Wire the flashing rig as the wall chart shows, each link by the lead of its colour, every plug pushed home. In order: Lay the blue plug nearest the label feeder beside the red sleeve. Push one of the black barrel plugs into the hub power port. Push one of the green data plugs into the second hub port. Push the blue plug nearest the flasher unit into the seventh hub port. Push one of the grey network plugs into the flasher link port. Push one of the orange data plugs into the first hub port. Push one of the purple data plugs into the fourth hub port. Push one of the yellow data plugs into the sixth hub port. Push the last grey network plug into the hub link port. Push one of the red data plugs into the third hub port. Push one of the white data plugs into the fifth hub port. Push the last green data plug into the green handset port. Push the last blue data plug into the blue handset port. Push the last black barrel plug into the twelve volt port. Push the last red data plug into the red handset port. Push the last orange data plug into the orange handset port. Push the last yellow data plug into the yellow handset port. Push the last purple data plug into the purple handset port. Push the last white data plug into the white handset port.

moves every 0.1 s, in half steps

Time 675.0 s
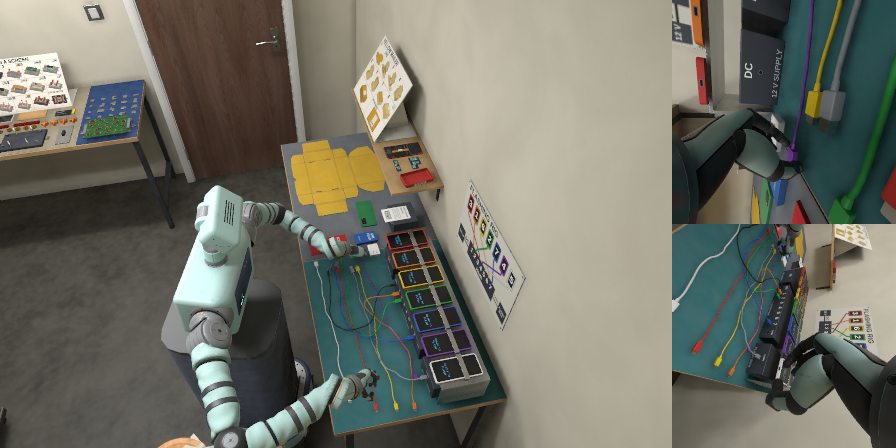C548 R516855398555582483530500596011t515523591i514556592m506537563e424813347 L507907568504584554400505499015t512480605i513442605m505463563e423864589

L500504506
L503504508499498498500
L505504507501496497500t502500500
L505504507501496497500t501497500i500502500
L502504506500498494500t501493500i500504500
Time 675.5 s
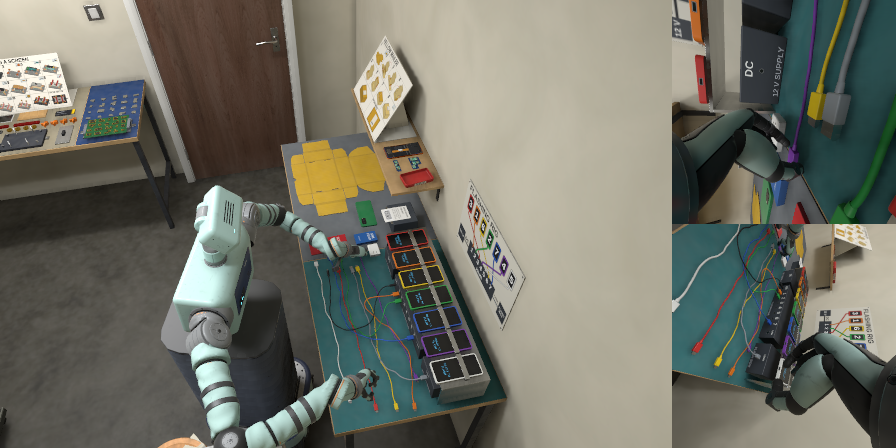C548 R515855398555582483530500596011t515523591i514556592m506537563e424813347 L508907568504584555400507497016t512482605i513443605m505463563e423864588

L499504504500500489500i500504500
Lt502492499i500504500
L500502506t502491499i500504500
Li500504500
L501500502499500498500i501505500
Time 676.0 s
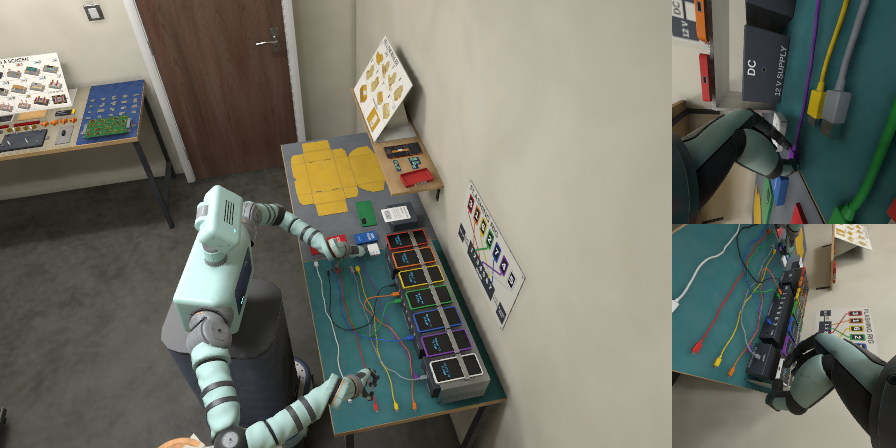C548 R516855398555582483530500596011t515523591i514556592m506537563e424813347 L508907569507583555401510497007t510476605i513448606m505463562e422865588

Lt503496499i500502499
Lt503491497i501507497m500500498
Lt504485495i502512495m500500497
Lt504484495i502513495
Lt504487497i502510497m500500497
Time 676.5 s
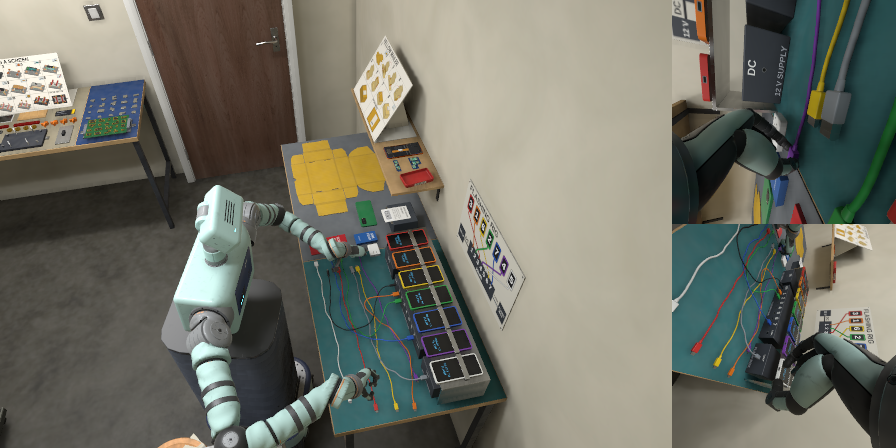C548 R516854398555582483530500596011t515523591i514556592m506537563e424813347 L508908569507583555401511497005t510474604i513450605m505463560e422865588

L498496501t504486496i502512496
L498494501t504488497i502510497m500500497
L500488500t503490497i501509497
L500480500500502500500t502492498i501507498m500500497
L499470498500506500500e505484513
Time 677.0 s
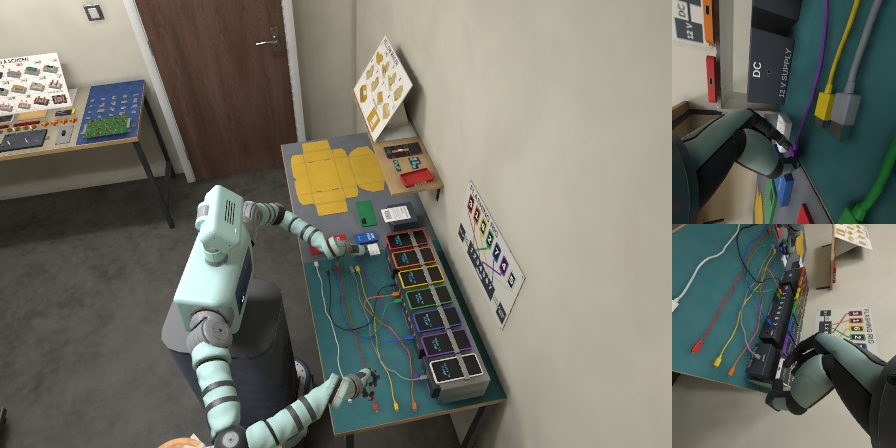C548 R516854398555582483530500596011t515523591i514556592m506537563e424812347 L508905569508583555401511498005t511474604i513450605m505463556e422864589

L498462494501512502500m500500498e507478519
L499456490501518504500i501508497m500500498e508474523
L500450487502524506500
L501446485500528506500
L502442482501532508500t502489497i501509497m500499499
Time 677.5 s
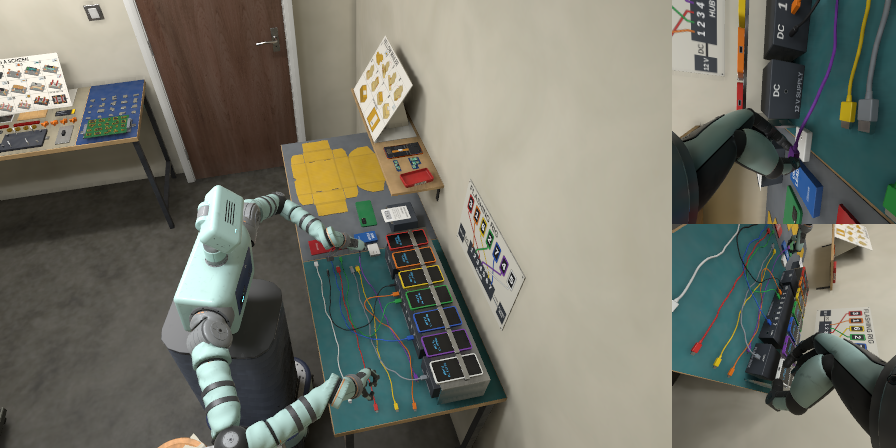C548 R516854398555582483530500596011t515523591i514556592m506537563e424813347 L509892565516583553402506520005t511474604i513450605m506463554e424856596

L503444478503534508500t502487496i502511496
L503448471500534506500t502485495i502513495
L507456461500534506500t502483494i502515494
L513466448499534504500t503482494i503517493
L518478432499532503500t503481493i503518492
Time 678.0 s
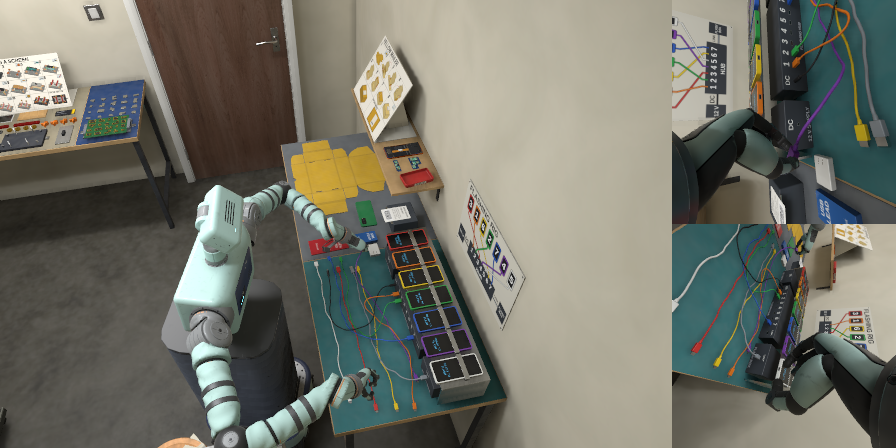C548 R516854398555582483530500596011t515523591i514556592m506537563e424813347 L512881554528584547414501550004t510473604i515451605m506462553e430845600

L524490417501532502500
L527498408501532502500
L528498405498534501500
L528500405497534499500
L525500404499532498500t506481493
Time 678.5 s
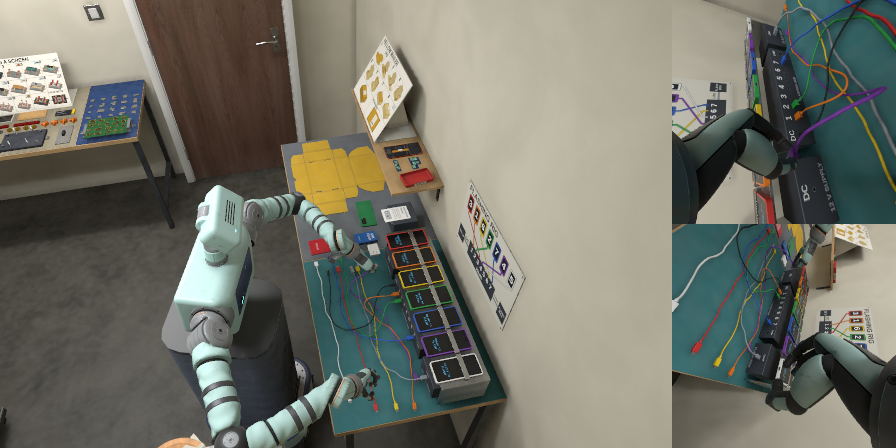C548 R516855398555582483530500596011t515523591i514556592m506537563e424813347 L520881527540584537433499575004t509473604i514451604m506462553e444850590

L525500404498532501500
L527500403498534501500
L528502405499534498500
L529506409497532499500
L529512420497530499500
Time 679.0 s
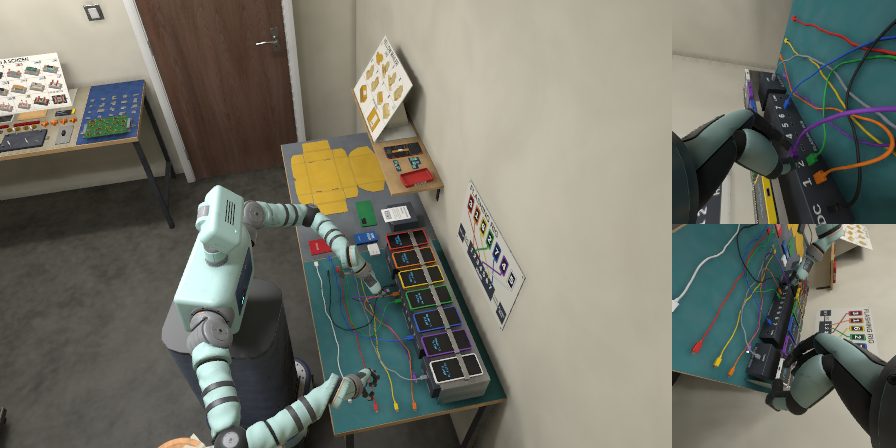C548 R516855398555582483530500596011t515523591i514556592m506537563e424812347 L529882501550584523459499591004t509473604i514451604m506462553e459852575

L529520432499528498500
L531532449501524496500
L531540463500520494500
L528542477500516494500t507481493i503516493
L525540487501512496500
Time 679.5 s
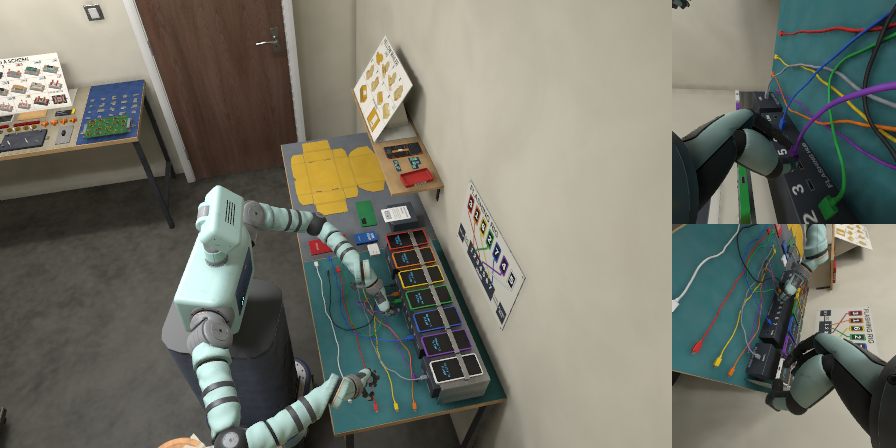C548 R516855398555582483530500596011t515523591i514556592m506537563e424812347 L538893488556581513478499598004t510473604i517451605m506462553e465853564

L521534493499508498500
L515526499499504498500i498517492
L507516502
L503508503t507485495i497515493
Lt507491498i496509497
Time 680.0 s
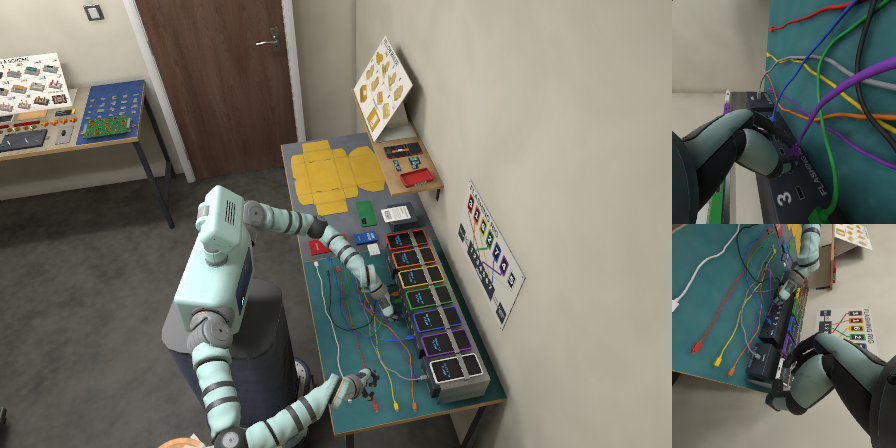C548 R516855398555582483530500596011t515523591i514556592m506537563e424812347 L541899488557581512481499598004t511473604i519451605m506462553e466854561

Lt507493498i495507497
L498498501
Lt503491498i499507498
Lt500491497i501506498
hold
